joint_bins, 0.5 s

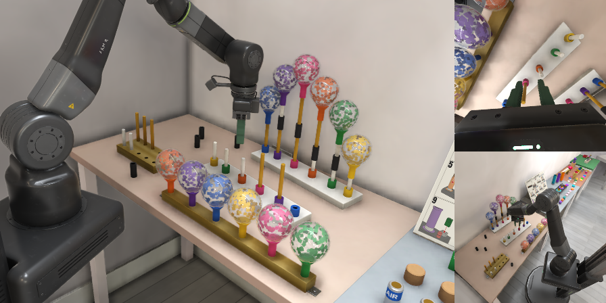R joints 25 41 83 -1 56 45, 500 -280 185, -1 -1 -100, 94 34 -1, 30. Torso joints 458. Base. Camera -518 -669 661, 83 35 -43, 41 -91 4

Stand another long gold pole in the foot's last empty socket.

80 122 143 129 119 176 83 128 128 128 128
